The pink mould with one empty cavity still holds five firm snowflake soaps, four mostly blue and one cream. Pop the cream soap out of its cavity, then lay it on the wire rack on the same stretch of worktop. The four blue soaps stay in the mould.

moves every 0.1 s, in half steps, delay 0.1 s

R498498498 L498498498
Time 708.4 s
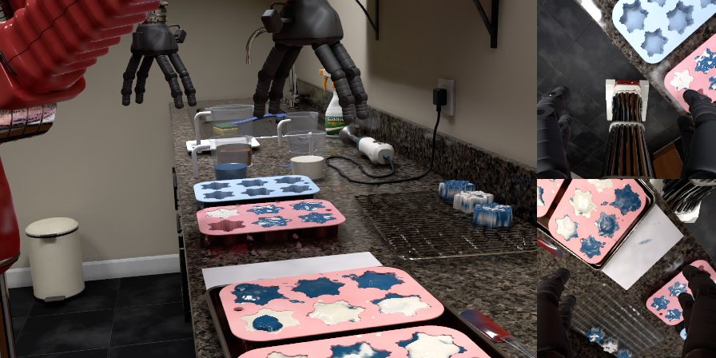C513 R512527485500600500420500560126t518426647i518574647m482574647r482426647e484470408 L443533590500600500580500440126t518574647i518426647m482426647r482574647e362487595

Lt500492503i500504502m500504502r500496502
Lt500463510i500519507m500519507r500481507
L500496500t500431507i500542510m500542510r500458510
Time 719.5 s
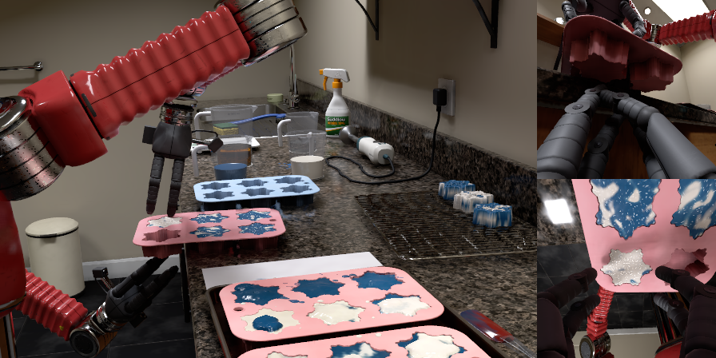C513 R448576551476597497510500400067t518459647i518541647m482542647r482458647e497497481 L445605542566432468456500410000t518476638i518469657m482491656r482509656e338600575

Lt500492493i500514499
L500496498t500492492i500516499
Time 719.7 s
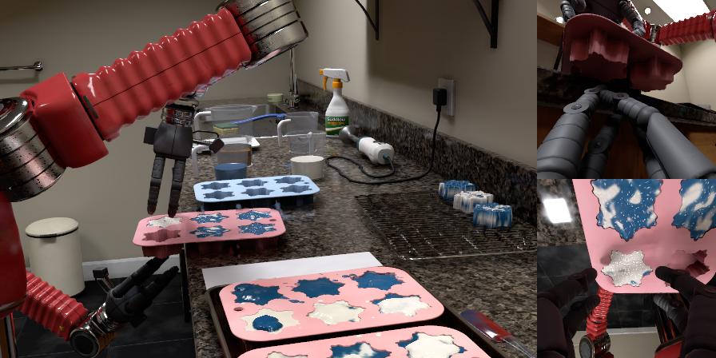C513 R448575551476597498510500400067t518459647i518541647m482542647r482458647e497497481 L445605542566432468456500410000t518476638i518468657m482491656r482509656e338600575

R500510498500502500500 L502492498t500491491i500515499
R502524496500504500500 L502486496t500492493
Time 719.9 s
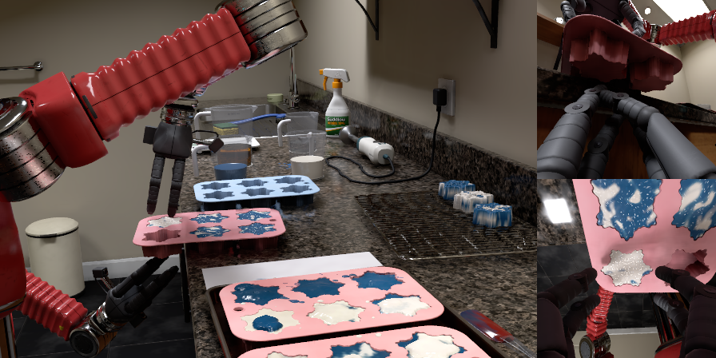C513 R448576551476597498510500400067t518459647i518541647m482542647r482458647e497497481 L446605542566432468456500410000t518476638i518468657m482491656r482509656e339600575

R500526496 L500486496
R500520496500502500500 L500486498t500490492i500514498
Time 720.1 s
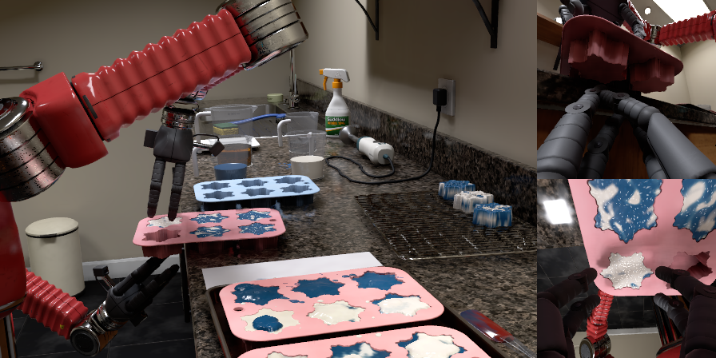C513 R448578551476597498509500400067t518459647i518541647m482542647r482458647e497497481 L446604542566432468456500410000t518476638i518468657m482491656r482509656e338600576

R500510498 L500484498t500490492i500514498
L500484498i500515498
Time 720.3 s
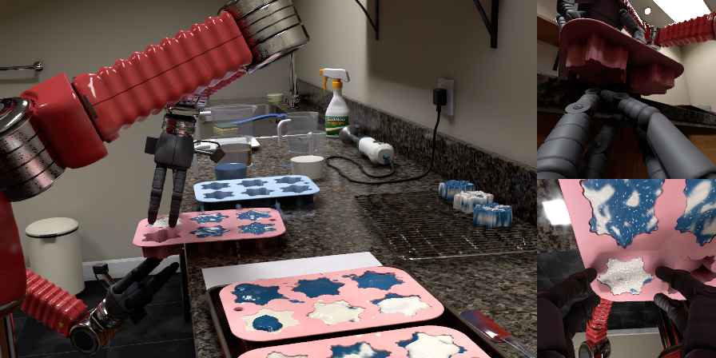C513 R448580551476597498508500400067t518459647i518542646m482542647r482458647e497498482 L446602542566432468456500410000t518476638i518469657m482491656r482509656e338600576

L500486500t500493493i500517498
L500484500i500515499
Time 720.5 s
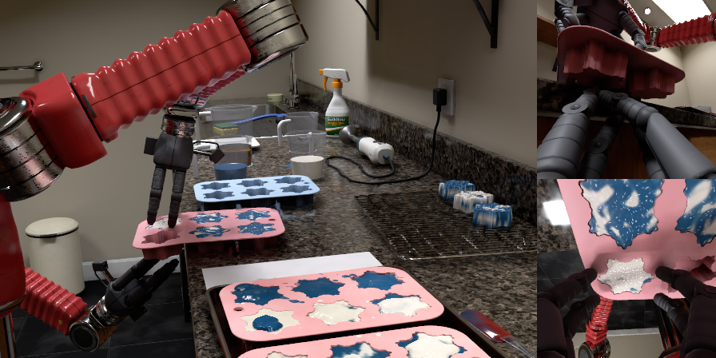C513 R448580550476597498508500400067t518458647i518542646m482542647r482458647e497498482 L446601542566432468456500410000t518475638i518468657m482491656r482509656e337599577

Rt501499500i500501501 L500480500t500492492i500519498
L500476500500500498500t500491491i500517499
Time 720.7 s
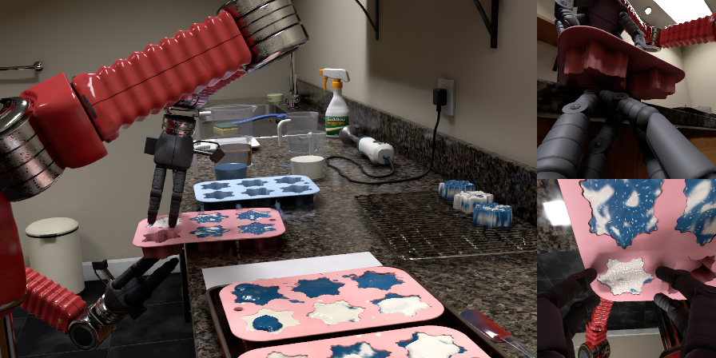C513 R448580551477597498508500400067t518458647i518542646m482542647r482458647e497498482 L446600542567433468456499410000t518476638i518469657m482491656r482509656e337599577

L502474498i500522498
R498506498 L502484498t500492492i500516500
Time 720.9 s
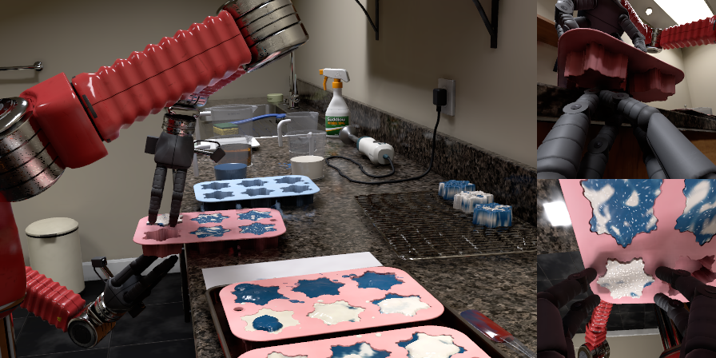C513 R448580551477597498508500400067t519458647i518542646m482542647r482458647e497498482 L446598542566432469456499410000t518476638i518469657m482491656r482509656e336599578

L500490498t500492492i500515499
Rt500499500 L500494500t500489491i500514499
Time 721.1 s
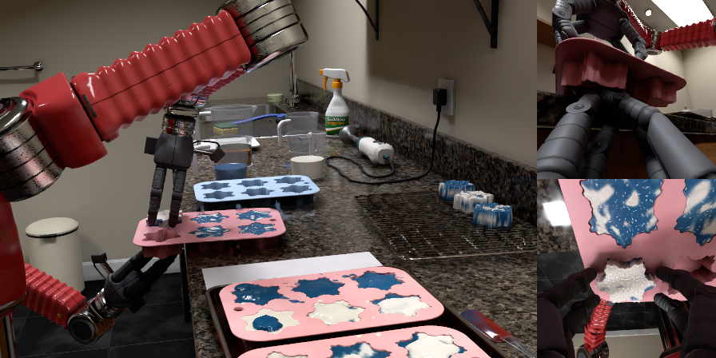C513 R448580551477597498508500400067t519458647i518542646m482542647r482458647e497498482 L446597542566432469457499410000t518477638i518469658m482491656r482509656e336599578

Lt500489491i500512499
Lt500489491i500514498
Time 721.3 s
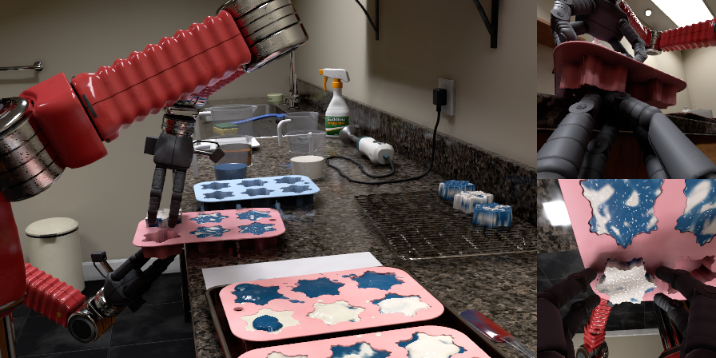C513 R448580551477597498508500400067t519458647i518542646m482542647r482458647e497498482 L446596542566432468456499410000t518478639i518469658m482491656r482509656e336598578

Rt500501500i500499501m500498500r500502500 Lt500491492
Rt500505500i500495500m500495500r500505500 Lt500492494i500514498
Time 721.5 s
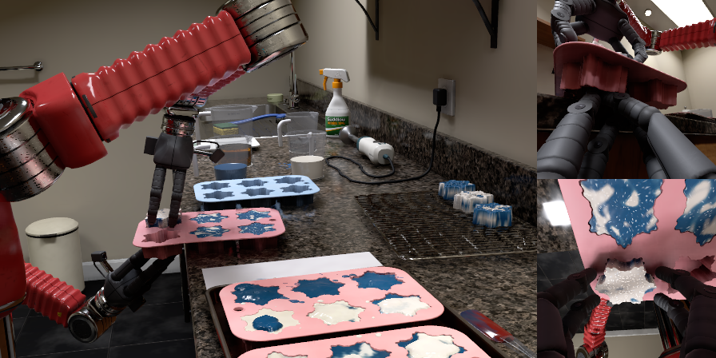C513 R448580550477597498508500400067t518458647i518541646m482542647r482458647e497498482 L446596542566432468456500410000t518477638i518469657m482491656r482509656e336598578

Rt500509500i500491500m500492500r500508500 Lt500491492i500515498
Rt500512500i500488500m500490500r500510500 Lt500491493i500516498
